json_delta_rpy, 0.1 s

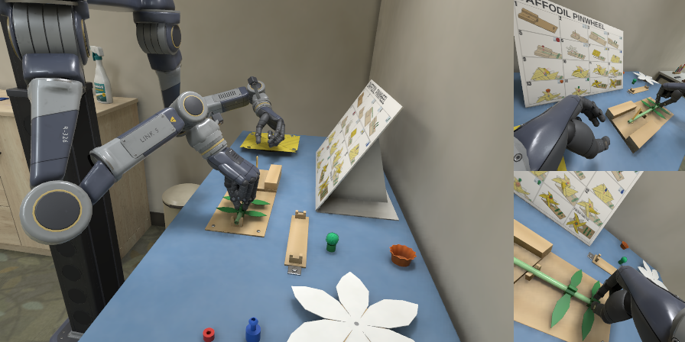R 391 -106 817, 0 0 -100, 100 -8 0, 0, tips 15 38 124, 17 53 126, 7 45 63, -10 43 56, -22 42 51. L 390 252 855, -20 -76 -62, -97 26 0, 26, tips 15 -26 125, 24 -68 125, 6 -67 125, -10 -41 66, -21 -39 60. Base. Camera 525 -747 1182, -14 91 -39, 99 17 3

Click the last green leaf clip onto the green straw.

{"right": {"position": {"x": 0.4, "y": -0.2, "z": 4.1}}, "left": {"position": {"x": 0.4, "y": -0.1, "z": -0.2}, "grip": 0.26}}
